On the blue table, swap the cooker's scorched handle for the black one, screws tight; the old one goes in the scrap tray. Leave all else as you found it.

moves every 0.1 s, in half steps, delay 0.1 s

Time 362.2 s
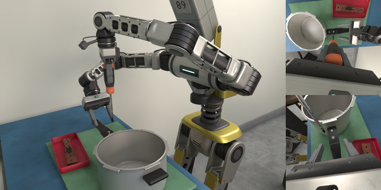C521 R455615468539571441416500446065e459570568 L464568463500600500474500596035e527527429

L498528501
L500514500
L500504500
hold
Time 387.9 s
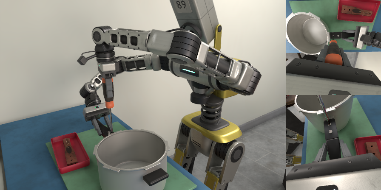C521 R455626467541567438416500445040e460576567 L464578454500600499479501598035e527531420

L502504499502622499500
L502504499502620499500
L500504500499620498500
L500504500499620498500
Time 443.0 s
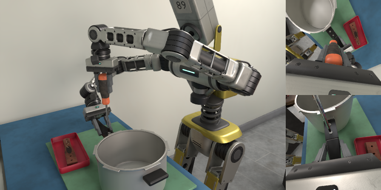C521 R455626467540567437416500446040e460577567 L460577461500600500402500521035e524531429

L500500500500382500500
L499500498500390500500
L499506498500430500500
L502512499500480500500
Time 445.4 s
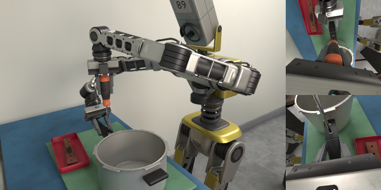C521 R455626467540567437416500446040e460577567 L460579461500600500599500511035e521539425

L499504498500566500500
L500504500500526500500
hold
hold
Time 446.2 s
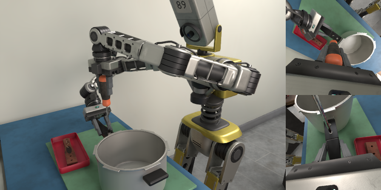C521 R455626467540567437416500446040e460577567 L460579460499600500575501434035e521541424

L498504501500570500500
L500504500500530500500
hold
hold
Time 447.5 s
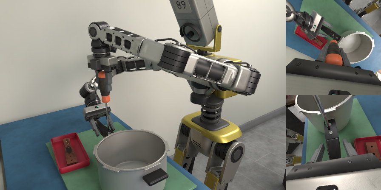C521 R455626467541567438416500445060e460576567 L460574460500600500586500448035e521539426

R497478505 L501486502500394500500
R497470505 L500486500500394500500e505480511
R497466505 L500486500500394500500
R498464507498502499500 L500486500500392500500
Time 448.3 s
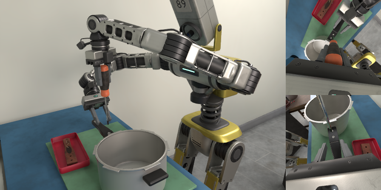C521 R454613470539562432414499449040e461572573 L460569461500600500551500586035e522532430

R504452515468520488500 L500494500510412499500
R505452517467522486500 L501502498519432501500
R505452517467520486500 L501512498530452502500
R503454518469518486500 L501522496541474505500
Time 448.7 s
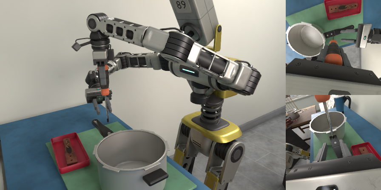C521 R455603474533542415407497462040e468574585 L460568461499600507490492599035e524532427

R502456516469516486500 L503528495546490508500
R502462514474514489500 L503528497546498510500
R503470512479512491500 L501524502543500511500
R502482508488506493500 L497518513534500509500
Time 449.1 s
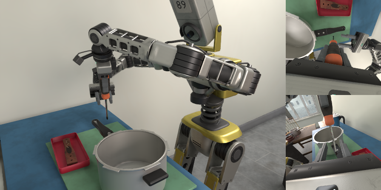C521 R456593477524520405403499475040e475574593 L460573460491592538479461590035e529540409

L496512522524500506500
L492506531513500503500
L491502536
L493500535
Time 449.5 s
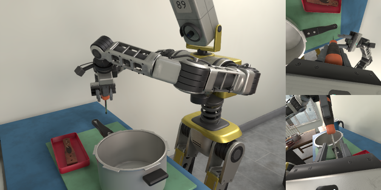C521 R456591478522514403403500478040e476574595 L459576464487583555481444580035e530548404

L493500527
L496500514
L499498504
hold
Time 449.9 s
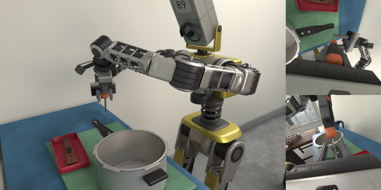C521 R456591478522514403403500477040e476574595 L458577470487583555481444580035e527547407

hold
R500500500500500500460
hold
hold
hold
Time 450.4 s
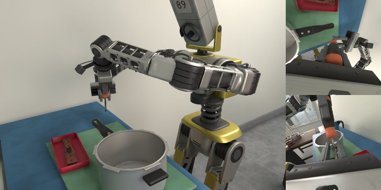C521 R456591478522514404403500477007e476574595 L458576470487583555481444580035e528547407

hold
hold
L500500500500500500530
hold
hold
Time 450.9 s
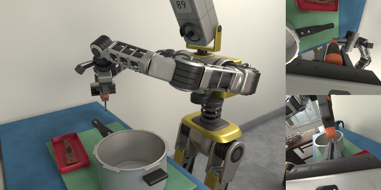C521 R456591478522514404403500477007e476574595 L458576470487583555481444580059e527547407

hold
L501494496
L503484489
L506466477
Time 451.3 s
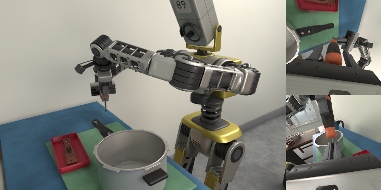C521 R456591478522514404403500477007e476574595 L458575469487583555481444580065e528547407

L509448464
R502500499501500502500 L510432454
R503502503503498503500 L513422449
R508504508509496504500 L511426451
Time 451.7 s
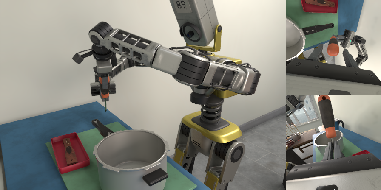C521 R456591478522515404403500477007e476574595 L460563461487583555481444580065e530543406

R516508512519494507500 L511438457
R522512519529490513500 L506458471
R528518525535486515500 L503480487
R531524531540484518500
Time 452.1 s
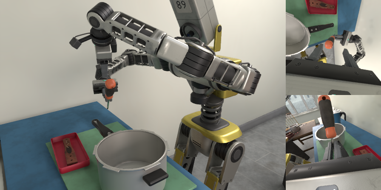C521 R460594481526532409404497471007e477572596 L462552453487583555481444580065e532537407

R533532534542484517500
R533546534542486517500
R533562534540486516500
R533582534535486515500
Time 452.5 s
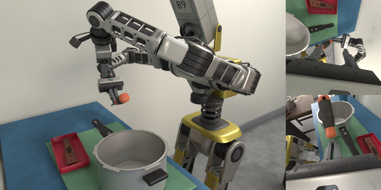C521 R467602489530562427409496460007e477569596 L462552453487583555481444580065e532537407

R531600535531486514500
R530610533529488513500
R530614531528490511500e489510489
R524608526523492508500
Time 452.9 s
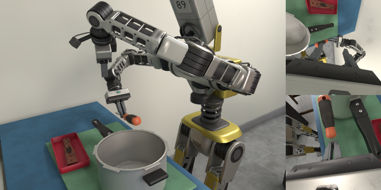C521 R474624496528580446413498450007e476571595 L462552453487583555481444581065e532537407

R518598520517492508500
R513586515512496505500
R507566509
R503546503502500499500
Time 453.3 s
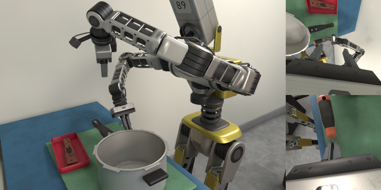C521 R477645500527586458415500447007e473575591 L462552453487583555481444581065e532537407

R500528500
R500516500
hold
hold
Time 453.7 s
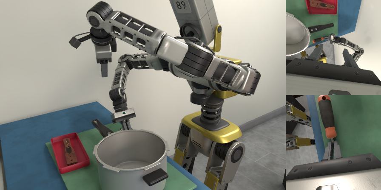C521 R477650500527587458416500446007e472577590 L462552453487583555481444581065e532537407

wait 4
R501502502
hold
hold
R500502500501498502539
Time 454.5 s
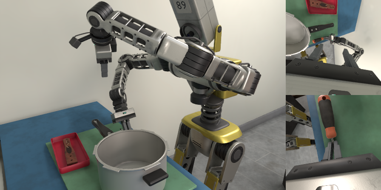C521 R477650500527586457415500447007e472577590 L462552453487583555481444580065e532537407

hold
hold
hold
R500490500
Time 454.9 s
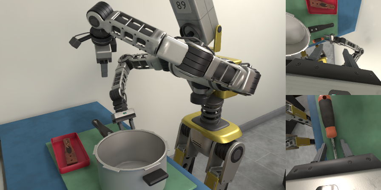C521 R478651500527587458416500446046e472578590 L462552453487583555481444580065e532537407

R501478502
R497456505
R492432508
R489410513
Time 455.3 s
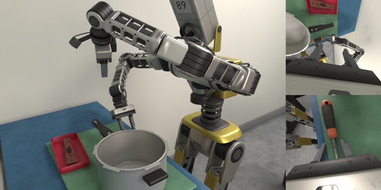C521 R477644501527587458416499446046e473576591 L462552453487583555481444580065e532537407

R487398520
R486402523
R487416520
R491442513
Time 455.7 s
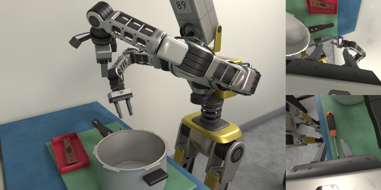C521 R474623505526587458416499446046e478570597 L462552453487583555481444580065e532537407

R495474505
hold
hold
hold
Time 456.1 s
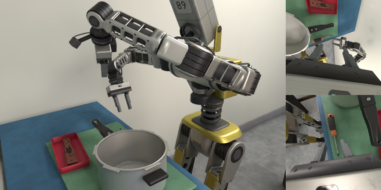C521 R474618506527587458416499446046e479568599 L462552453487583555481444580065e532537407

hold
hold
hold
hold
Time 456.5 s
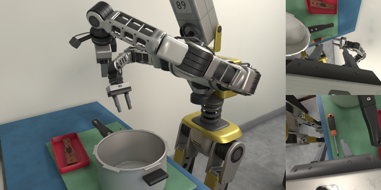C521 R474618506527587458416500446046e479568599 L462552453487583555481444580065e532537407

hold
hold
hold
hold
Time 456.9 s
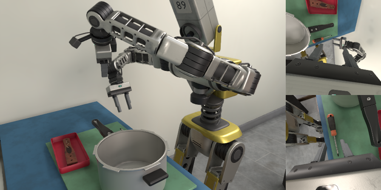C521 R474618506527587458416500446046e479568599 L462552453487583555481444580065e532537407

done
